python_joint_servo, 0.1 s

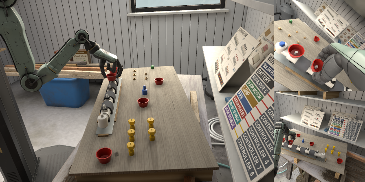R joints -5 -5 134 -11 -94 14, 496 21 830, 0 0 -100, 98 -22 0, 50, tips 20 20 149, 31 89 150, 8 88 150, -13 52 68. Torso joints 566. Base. Camera 396 -1098 1264, 19 88 -44, 97 -24 -7
arm.servo_j([-0.095, -0.079, 2.340, -0.186, -1.640, 0.248])
arm.gripper.move(0.050)
arm.move_thumb(0.020, 0.020, 0.149)
arm.move_index(0.031, 0.089, 0.150)
arm.move_middle(0.008, 0.088, 0.150)
arm.move_ring(-0.013, 0.052, 0.068)
torso.move(0.566)
base.move(0.000, 0.000, 0.000)

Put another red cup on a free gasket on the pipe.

arm.servo_j([-0.095, -0.078, 2.340, -0.185, -1.641, 0.246])
arm.gripper.move(0.054)
arm.move_thumb(0.020, 0.017, 0.149)
arm.move_index(0.031, 0.092, 0.150)
arm.move_middle(0.008, 0.091, 0.150)
